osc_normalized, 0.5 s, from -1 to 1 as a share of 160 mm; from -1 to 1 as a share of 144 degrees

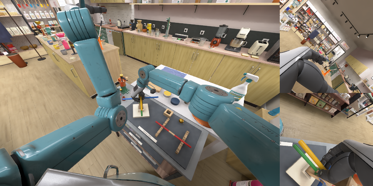R 525 60 207, 26 -30 -92, -18 92 -35, 10, tips 15 34 125, 24 59 126, 7 59 125. L 569 268 656, 99 -15 5, -15 -99 0, 96, tips 15 12 123, 21 -106 124, 4 -106 125. Base. Camera 101 10 672, 72 9 -69, 13 -99 0

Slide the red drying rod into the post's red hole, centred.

[-0.105, -0.030, 0.207, 0.014, -0.009, -0.041, 0.60, 0.000, -0.020, 0.000, -0.001, 0.031, 0.000, 0.000, 0.024, 0.000, 0.000, 0.000, 0.000, 0.000, 0.000, 0.000, -1.00, 0.000, 0.000, 0.000, 0.000, 0.000, 0.000, 0.000, 0.000, 0.000, 0.000, 0.000, 0.000]
